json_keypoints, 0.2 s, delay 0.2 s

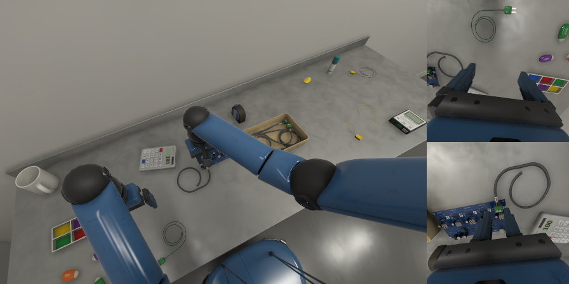R 556 8 906, 0 0 -100, 1 100 0, 28. L 450 262 983, 0 0 -100, 0 100 0, 94. Base. Camera 233 93 1532, 50 -20 -84, -44 -90 -5
{"right": {"points": [556.3, 8.0, 1026.0, 555.8, -15.9, 906.0, 556.4, 32.6, 906.1]}, "left": {"points": [450.2, 262.3, 1102.6, 450.1, 319.3, 982.5, 450.2, 205.3, 982.6]}, "base": [0.0, 0.0, 0.000]}

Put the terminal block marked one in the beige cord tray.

{"right": {"points": [553.9, 8.4, 998.6, 554.4, -16.2, 878.7, 554.6, 32.3, 878.5]}, "left": {"points": [450.3, 262.3, 1102.5, 450.3, 319.2, 982.5, 450.4, 205.2, 982.6]}, "base": [0.1, 0.1, 0.000]}
